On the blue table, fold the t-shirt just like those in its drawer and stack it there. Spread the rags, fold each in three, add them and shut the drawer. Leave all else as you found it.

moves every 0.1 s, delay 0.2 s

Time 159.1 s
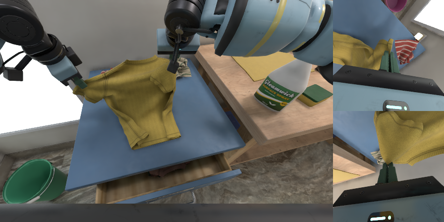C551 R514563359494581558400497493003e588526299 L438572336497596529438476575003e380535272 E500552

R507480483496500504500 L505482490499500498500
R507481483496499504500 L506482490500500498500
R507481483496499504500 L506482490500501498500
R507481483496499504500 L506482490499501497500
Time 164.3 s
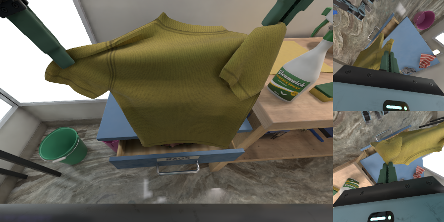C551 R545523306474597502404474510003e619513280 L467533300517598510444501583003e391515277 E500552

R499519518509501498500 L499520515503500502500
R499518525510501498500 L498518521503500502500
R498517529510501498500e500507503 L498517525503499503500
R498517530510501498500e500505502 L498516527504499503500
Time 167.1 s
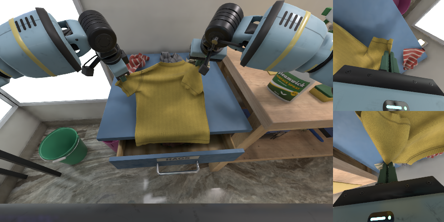C551 R540580375497582557400493505003e602539296 L463587362497593537444468577003e405540293 E500552

R499520521504500498500 L499517518503500501500
R499521520503500497500 L498517518503500500500
R499521520503500498500 L498517517503500500500
R499521519504499498500 L498516517504499500500
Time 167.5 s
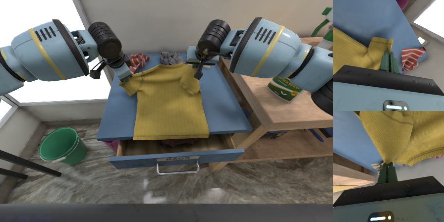C551 R540588383498579561400495504003e598543297 L462593370497592540445465576003e408542294 E500552

R500522519504499498500 L499516516
R499522518503499498500 L499516516503500500500
R499522517503500498500 L498516515503500500500
R499518513 L498513511503500501500
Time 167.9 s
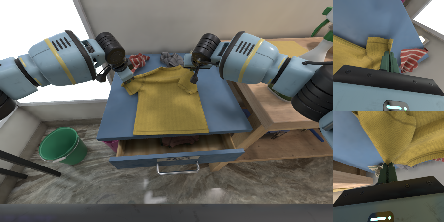C551 R539597392500576565400498502003e591548299 L462600377497590543445462574003e411546295 E500552

R500513509502500499500 L499508508
R501506505
L499501501
hold
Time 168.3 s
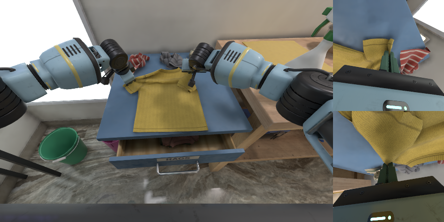C551 R539604397501574567400500502003e585552300 L461606381496589546445460573003e415550296 E500552

hold
L500500500
R501502500499500499500 L500501499
R500505499497500500500 L500503498499500500500
R500508499495500500500 L500505497497500500500
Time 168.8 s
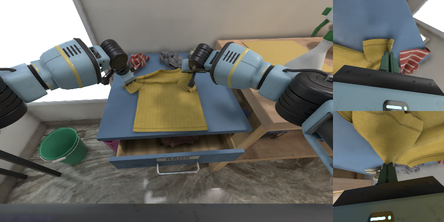C551 R539604397501575567400500502003e585552300 L461606381496589546445460573003e415550296 E500552

R500510498494500500500 L501507496496500499500
R500509497494500500500 L501506495496500499500
R500505497496500500500 L501504494497500500500
R500502497498500500500 L501501493e498496500
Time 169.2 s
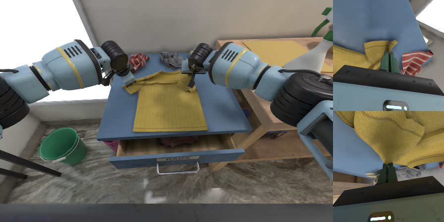C551 R539608396501579561400500501003e583553300 L461608380497591542445463575003e415551296 E500552

R500501495 L501501492
R501501493 L500500492
R501500492 L500501491
R501500491 L500501490
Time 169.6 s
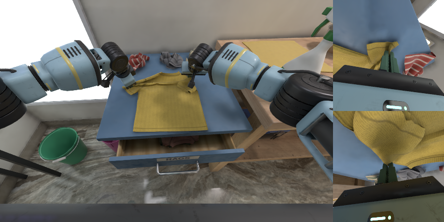C551 R539609394500581559400499501003e584553300 L462609376497591541445465576003e414550296 E500552

R501500490 L500501488
R502501491 L500500489
R501500493 L500500492
R501500495 L500500495
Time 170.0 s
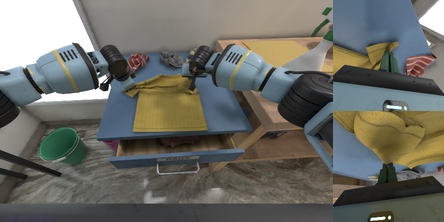C551 R539609390500581559400499501003e588553299 L462609372497591541445465575003e410550295 E500552

hold
hold
hold
hold
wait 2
